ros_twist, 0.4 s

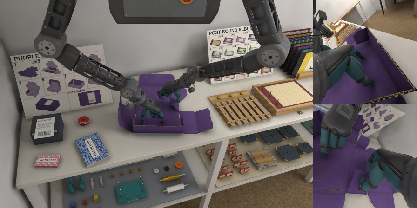R 146 -65 36, 3 8 -100, 34 94 8, 28, tips 16 17 106, 16 76 107, 6 44 74, -10 40 66. L 19 22 16, -1 0 -100, 0 100 0, 49, tips 16 -3 124, 15 -91 125, 7 -43 74, -10 -40 66. Base. Camera -860 83 908, 75 -6 -66, -6 -100 3

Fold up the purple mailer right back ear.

right_twist: {linear: {x: -0.004, y: -0.054, z: 0.031}, angular: {x: 0.00, y: 0.00, z: 0.00}}
right_gripper: {position: 0.028}
right_thumb: {thumb_x: 0.000, thumb_y: 0.000, thumb_z: 0.000}
right_index: {index_x: 0.000, index_y: 0.000, index_z: 0.000}
right_middle: {middle_x: 0.000, middle_y: 0.000, middle_z: 0.000}
right_ring: {ring_x: 0.000, ring_y: 0.000, ring_z: 0.000}
left_twist: {linear: {x: 0.000, y: 0.000, z: 0.000}, angular: {x: 0.00, y: 0.00, z: 0.00}}
left_gripper: {position: 0.034}
left_thumb: {thumb_x: 0.000, thumb_y: 0.000, thumb_z: 0.000}
left_index: {index_x: -0.001, index_y: 0.004, index_z: -0.002}
left_middle: {middle_x: 0.000, middle_y: 0.000, middle_z: 0.000}
left_ring: {ring_x: 0.000, ring_y: 0.000, ring_z: 0.000}
cmd_vel: {linear: {x: 0.000, y: 0.000}, angular: {z: 0.000}}
